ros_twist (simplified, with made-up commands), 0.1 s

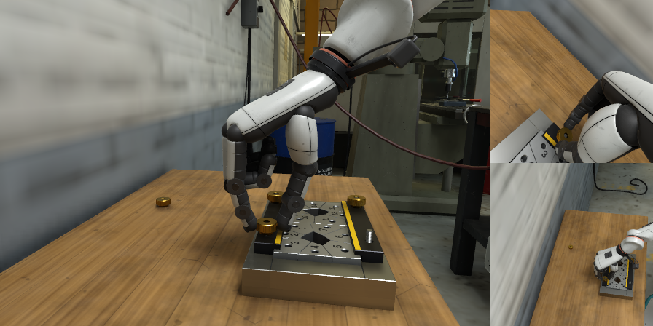R 571 149 76, 3 1 -100, 97 25 3, 11, tips 23 42 178, 24 85 179, 9 63 99, -14 58 88, -31 58 79. Base. Camera 520 618 243, 16 -97 -20, -99 -16 1

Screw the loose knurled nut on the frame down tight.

twist: {linear: {x: 0.000, y: 0.000, z: 0.000}, angular: {x: 0.00, y: 0.00, z: 0.00}}
gripper: {position: 0.001}
thumb: {thumb_x: -0.019, thumb_y: -0.153, thumb_z: 0.041}
index: {index_x: -0.023, index_y: 0.143, index_z: 0.046}
middle: {middle_x: 0.000, middle_y: 0.000, middle_z: 0.000}
ring: {ring_x: 0.000, ring_y: 0.000, ring_z: 0.000}
little: {little_x: 0.000, little_y: 0.000, little_z: 0.000}
cmd_vel: {linear: {x: 0.000, y: 0.000}, angular: {z: 0.00}}
